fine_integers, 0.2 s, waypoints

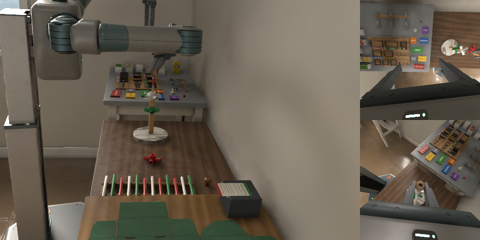R 489 143 376, -21 54 -82, 93 37 0, 26. L 534 491 551, 0 0 -100, 0 -100 0, 128. Base. Camera 82 -1501 803, 30 87 -38, 95 -30 8
48930,14314,37609,-14604,-21458,-4628,2646,53409,49083,55082,31389,2,-36,12800,0,0,0

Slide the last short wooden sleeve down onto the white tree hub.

48920,14259,36393,-14608,-21470,-4618,1661,53387,49068,55040,31396,2,-36,12800,1,7,0
